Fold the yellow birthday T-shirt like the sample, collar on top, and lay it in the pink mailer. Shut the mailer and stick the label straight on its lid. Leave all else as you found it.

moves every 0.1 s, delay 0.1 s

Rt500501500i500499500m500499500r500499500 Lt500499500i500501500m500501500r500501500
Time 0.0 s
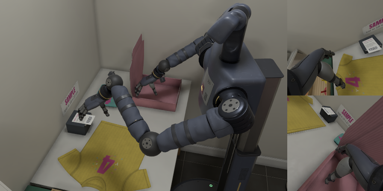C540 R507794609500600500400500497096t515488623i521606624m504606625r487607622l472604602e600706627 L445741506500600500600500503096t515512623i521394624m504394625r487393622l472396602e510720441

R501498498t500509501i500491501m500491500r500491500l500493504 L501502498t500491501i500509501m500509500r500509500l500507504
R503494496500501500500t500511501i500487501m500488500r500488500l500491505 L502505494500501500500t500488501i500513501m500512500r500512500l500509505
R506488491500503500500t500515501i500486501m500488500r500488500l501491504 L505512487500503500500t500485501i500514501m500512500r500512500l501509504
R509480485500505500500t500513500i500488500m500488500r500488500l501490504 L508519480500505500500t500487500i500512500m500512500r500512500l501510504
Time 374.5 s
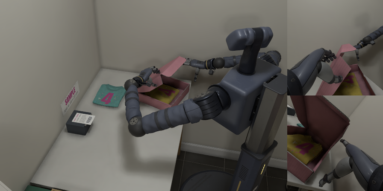C540 R576789658452586518420449531096t531478619i526644596m504653602r483645598l460623585e696742630 L522764610560569542481562424065t514493625i522413625m504413625r487413622l473411609e496750494

R498499496500500499500 L503500504i499501500
R497500495 L503500505
R497499494 L503500506499500501500
R498499494i501500500 L504500505i500500501
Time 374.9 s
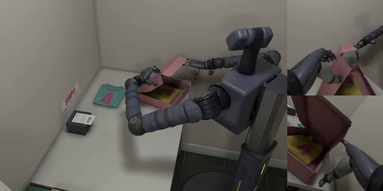C540 R575788656453586518419449531096t531478619i525644596m504653602r483645598l460623585e695742630 L523765611559570540480561423065t515494625i521414625m504413625r487413622l473411609e496749497

R498499495 L503500505499501501500t500499500
R498499496500499499500 L502500504
R499500497 L502500502i500499500r500502500l500503500
Lt500492500i500501500m500502500r500505500l500505500
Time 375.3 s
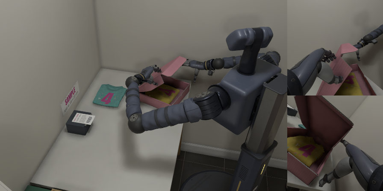C540 R574788654453587517419450531096t531478619i525643597m504653602r483645598l460623585e695742630 L524764613559571539479560423067t515495624i521413626m504413625r487413622l473411609e496748499

hold
Li501502500
Lt499494500i501504500m500502500r500502500l500501500
Ll500501500
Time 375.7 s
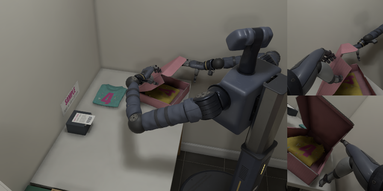C540 R574788654453587517419450531096t531478619i524644596m504653602r483645598l460623585e695743630 L524765613559571539479560423063t516492625i521413626m504415625r487417622l473416609e496748499

Lt499494500m500502500r500502500l500502500
Lt499495500
Lt500497500i500502500
Lt500499500
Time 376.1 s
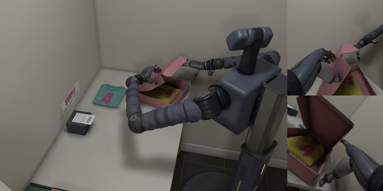C540 R574788654453587517419450531096t531478619i524644597m504653602r483645598l460623585e695743630 L524764613559571539479560423061t515491625i521414626m504417625r487419622l473418609e496748499

Li500501500m500499500
Lt499500500
R500500499 L501501500500500501500
R501501498 L502502500
R501502497 L503503499501500501500
R501503497500500499500 L503504499501500502500t500499500
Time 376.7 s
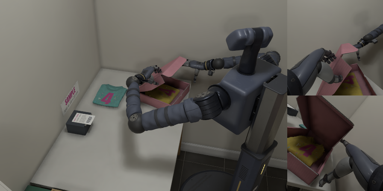C540 R575789654453587517419450531096t531478619i524643597m504653602r483645598l460623585e695743629 L525765613558571539479560423062t515492625i521414626m504416625r487419622l473418609e496749498

R501503497 L503504499
R501504497 L503504499501500502500
R501504497 L503504499501500502500
R502503498 L503504499501500502500
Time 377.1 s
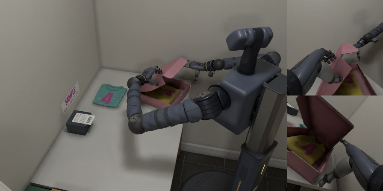C540 R575790653454587517419451531096t531478619i524644597m504653602r483645598l460623585e695744629 L526766612556572540477560424063t515493625i521414626m504416625r487419622l473418609e496749497

R502503498500499499500 L503504499501501502500
R502503498 L503504499
R502503499500500499500 L503504499501500501500
R502503499 L503504498501500502500
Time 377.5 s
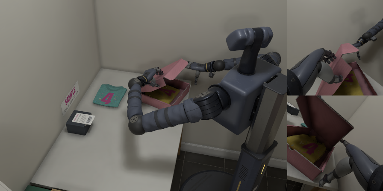C540 R576792652454587517418451531096t531478619i524643597m504653602r483645598l460623585e696744628 L527768612555573541475561424063t515493625i521414626m504416625r487419622l473418609e496750497

R502503498 L502504498501500502500
R502504498500499499500 L502504499501500502500
R502504499 L503504499501500502500
R502503499 L503504499t499499500
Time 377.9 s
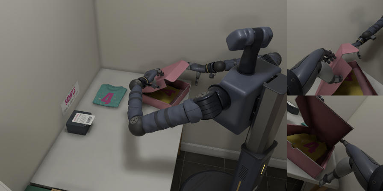C540 R577793651455588516418452531096t531478619i524644596m504653602r483645598l460623585e696744628 L528770611552574542473561425063t515493625i521414626m504416625r487419622l473418609e497750496

R501504498 L502504499500500502500
R501503498500500499500 L502504499501500502500
R502503499 L502504499501500502500
R502503499 L502504499
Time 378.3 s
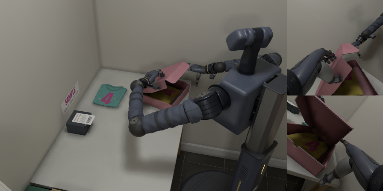C540 R578794651456588516418453532096t531478619i525644597m504653602r483645598l460623585e697744628 L529771611551575543472561426063t515493625i521414626m504416625r487419622l473418609e497751495

R501503499 L502503500501500501500
L501502500
hold
hold
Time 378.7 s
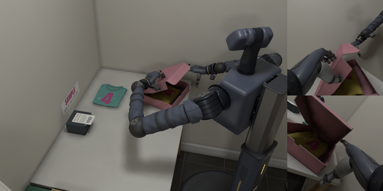C540 R578795651456588516418453532096t531478619i525644597m504653602r483645598l460623585e697745627 L529772610550575543471561427063t515493625i521414626m504416625r487419622l473418609e497751494

R500501499 L501501500500500501500
R501502499 L501502500
R501503499500499499500 L502504499501500501500
R502504499 L503505499501500502500
R502505498 L503506498501500503500
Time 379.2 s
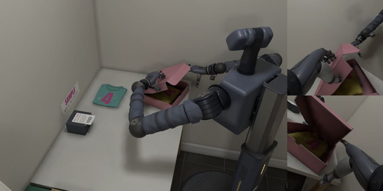C540 R579796650456589516417454532096t531478619i524644597m504653602r483645598l460623585e697745627 L530773610548576544470561427063t515493625i521414626m504416625r487419622l473418609e497751494

R502506498500500499500 L503507498501500503500
R503507498500500498500 L504508498502500503500
R503507498 L504508498502501503500
R502507498 L503508499501501503500
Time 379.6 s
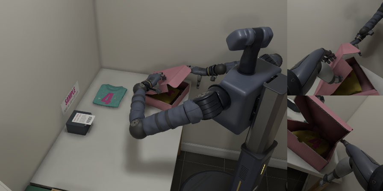C540 R580799650458589516417455532096t531478619i525644597m504653602r483645598l460623585e698746626 L531776609545577546467562428063t515493624i521414626m504416625r487419622l473418609e498753493

R502507498500499499500 L503507499501500503500
R502507498 L503507498502500503500t500498500
R502506498500500499500 L503508498502500503500
R502506498500500499500 L503508499501500503500
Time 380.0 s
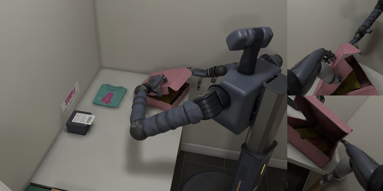C540 R581802649458590515416456532096t531478619i524644596m504653602r483645598l460623585e698747626 L532779608542578547464562430063t515493624i521414626m504416625r487419622l473418609e498754492

R501506499 L503507499501500503500
R501507499500499499500 L503507499502500503500
R501507498 L502508499502500503500
R501506498500500499500 L502507499501500503500
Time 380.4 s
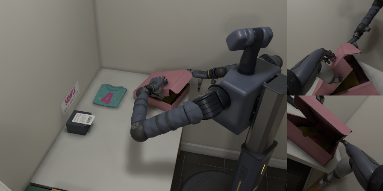C540 R582805649459590515416457532096t531478619i524644597m504653602r483645598l460623585e698748625 L533783608538579549461561431063t515493624i521414626m504416625r487419622l473418609e499755491

R501505499500500498500e498498503 L502506500501500502500
R501503500e498497503 L501504500501500501500
R501502500e499499501 L501503500
Re500499501 L501501500500500501500
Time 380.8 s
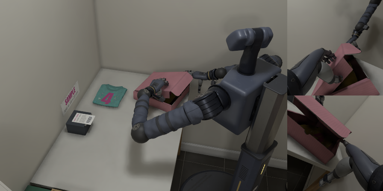C540 R583807648461591515415458532096t531478619i525644597m504653602r483645598l460623585e698748625 L534785607536579550460561432063t515493624i521414626m504416625r487419622l473418609e499756490

hold
hold
hold
R499500500
R498500500500499500500 L501500501500499500500
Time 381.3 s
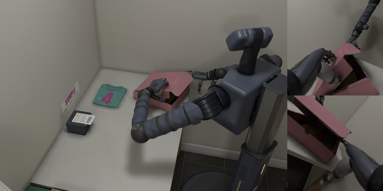C540 R583807648461591515415458532096t531478619i525644597m504653602r483645598l460623585e697748626 L534785607535579550459561432063t515493624i521414626m504416625r487419622l473418609e499756490

R497500501500498500500 L501500501500498500500
R496500502 L502501500500497500500
R495500503501497500500 L502501499500496500500
R494500503 L503500499500496500500
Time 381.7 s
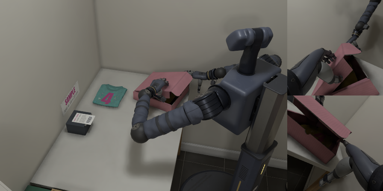C540 R581807649461591514415458531096t531478619i524643597m504653602r483645598l460623585e696747627 L535785608533579551462561431063t515493624i521414626m504416625r487419622l473418609e499755489

R495500504500497500500 L502500499500496500500
R495500504500496500500 L502501499500496500500
R495500505 L502501499500496500500
R495500504500497499500 L503500499500496500500
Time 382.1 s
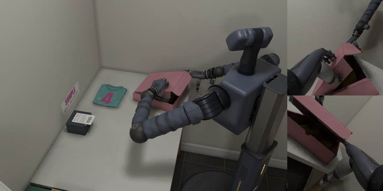C540 R579807651460591512414458527096t531478619i524643597m504653602r483645598l460623585e693746629 L535785607530579553466561428063t515493624i521414626m504416625r487419622l473418609e497753488

R495499504500497499500 L502500499500495500500
R495499505501497500500 L502500499500495500500
R494500504501497500500 L502500500500496500500e495489501
R494500504500497500500 L503500500500497500500e494485504
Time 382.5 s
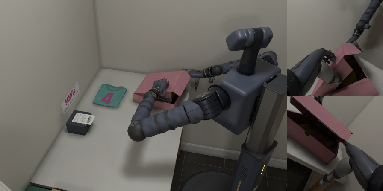C540 R577807653459591511412458524096t531478619i525643597m504653602r483645598l460623585e690743632 L536785607526579555471561426063t515493624i521414626m504416625r487419622l473418609e495748488

R494500503500497500500 L505500501501497500500t501498500e489470511
R494500503500497500500 L503500500500496500500e485458517
R495500503500497500500 L500500499500496500500e489462517
R496499503501497500500 L500500499500496500500e494475511
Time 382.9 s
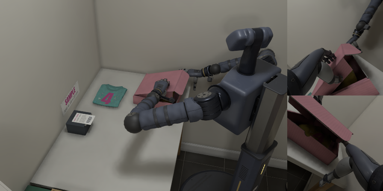C540 R574807654459591509412458521096t531478619i525644597m504653602r483645598l460623585e687741635 L537785607523579557476561425063t515493624i521414626m504416625r487419622l473418609e490733493

R497500501 Le497487506
R498500500 L500501499500499500500
R499500500
L500500500
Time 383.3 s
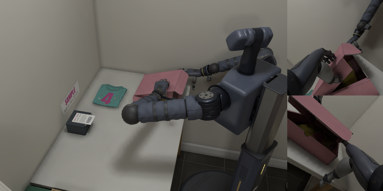C540 R573807655459591508411458519096t531478619i525643597m504653602r483645598l460623585e685740636 L537785606522579558478562424063t515493624i521414626m504416625r487419622l473418609e489730495

hold
hold
R501500502 L500500499
R502499505500500499500 L499500497
R504498509500501499500 L498500494
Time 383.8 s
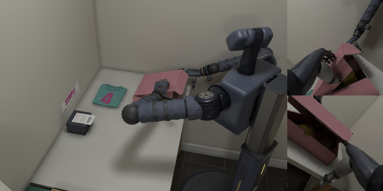C540 R573807656459591508411458519096t531478619i525643597m504653602r483645598l460623585e685739636 L537785606522579558478561424063t515493624i521414626m504416625r487419622l473418609e489730494

R506497512500502499500 L498500492i500501500
R508491510500502498500 L499500494
R507483507500502497500 L500500497t500499500
R506480503499501497500 Lt500501500i500500499m500497500r500493500l500494500
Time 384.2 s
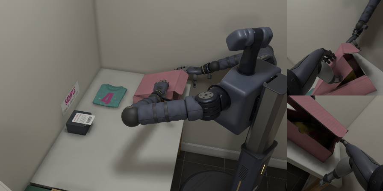C540 R576804660461592509411460521096t531478619i527644596m504653602r483645598l460623585e686733638 L536785604522579558478562424062t515492624i521413626m504416625r487419622l473418609e489731491

R504479502499501497500
R502477500499501497500
R502477500499500497500 Ll500498500
R501477500499500497500 Ll500499500
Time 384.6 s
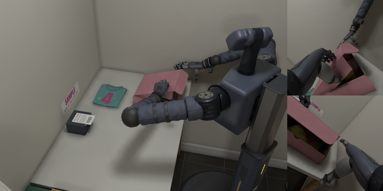C540 R578795661466593509409464523096t531478619i527644596m504653602r483645598l460623585e686721640 L536785603522579558478561424064t515492624i521413625m504413625r487413622l473412609e489731491

R499478499499501497500
R498478498499501496500 Li500500501
R497478497499501496500
R496477496499501496500
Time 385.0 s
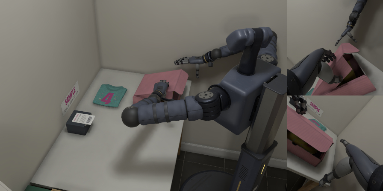C540 R578785661470595508408469525096t531478619i527644596m504653602r483645598l460623585e685711641 L536785603522579558478561424065t515493624i521413625m504413625r487413622l473411609e489731491

R496478495499501496500e498485500
R494479494499501496500e499491500
R494480493499501496500e498495500
R493481494499500497500
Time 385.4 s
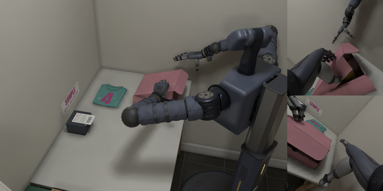C540 R576776658476597507407475527096t531478619i527644596m504653602r483645598l460623585e684706641 L536785603522579558478561424065t515493624i521413626m504413625r487413622l473411609e489731491

R494484494499500497500 Li500501499
R495489496
R497494498500501499500
R499498499
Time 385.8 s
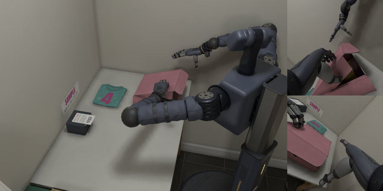C540 R574770656480598506406479527096t531478619i527644596m504653602r483645598l460623585e682703641 L536785603522579558478562424064t515493624i521414625m504413625r487413622l473411609e489731491

Li500500501
hold
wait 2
Rt498501500i499495505m500498502
Rt494503502i498488512m500488511r501494506l501499502
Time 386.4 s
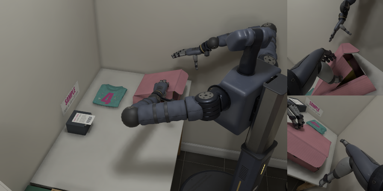C540 R573769656480598506406479528096t531478619i527644597m504653602r483645598l460623585e682703641 L536785603522579558478562424065t515493624i521413626m504413625r487413622l473411609e489731491

Rt490507504i496474522m500473519r502485513l503495506
Rt488508504i496473520m500463518r503477517l507489512 Li501500499
Rt490506502m500469512r504470517l509488512
Ri498485507l509487511
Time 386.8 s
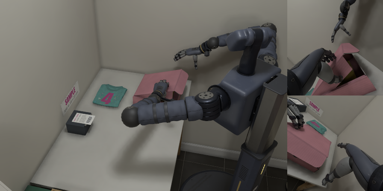C540 R573770656480598506406479528096t519486623i522617619m504620623r485626613l465616594e682703641 L536785603522579558478562424065t515493624i521413625m504413625r487413622l473411609e489731491

Rt498501500m500491501r502486506l505492506
R500499500m500495500l502495503
Rt500504501i500491502m500493500r500494501l501495503 Li500500501
R499499499t500512501i500483501m500487500r500488500l501490505
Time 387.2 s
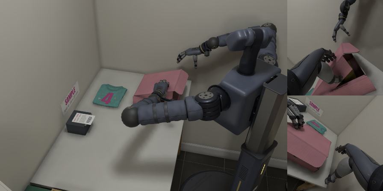C540 R573769656480598506406479528096t515488623i521606624m504606625r488607622l472605602e682703641 L536785603522579558478561424065t515493624i522413625m504413625r487413622l473411609e489731491

R498499497t500516501i500485501m500488500r500489500 Li499500501
R497499495500500499500t500514500i500489500m500488500r500489500l500493503
R496498493t500512500i500488500m500488500r500489500l500493503
R493497490500500499500t500513500i500488500m500488500r500489500l500487503
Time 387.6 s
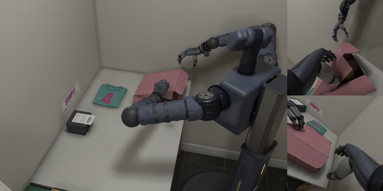C540 R573769654481598506406480528070t515505624i521588625m504591625r488593622l472595607e681703641 L536785603522579558478561424065t515493624i521413626m504413625r487413622l473411609e489731491

R491497487t500506500i500495500m500488500r500489500l500489502 Li500501499
R491498485499500499500t500504500i500497500m500495500r500495500
R491498484499501498500t500503500m500496500r500495500l500496500
R490498484i500497500m500501500r500496500
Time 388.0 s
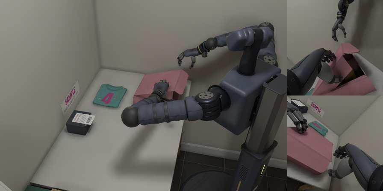C540 R569768649482598505406482528050t515514624i521579625m504579625r488581622l472583609e677703643 L536785603522579558478561424065t515493624i521413625m504413625r487413622l473411609e489731491

R490499483500500498500t500501500i500499500m500498500
R491500482t500504500i500497500
R491500482499500499500t500510499i500495499m500496499
R492500483t499500500i500501500m500499500
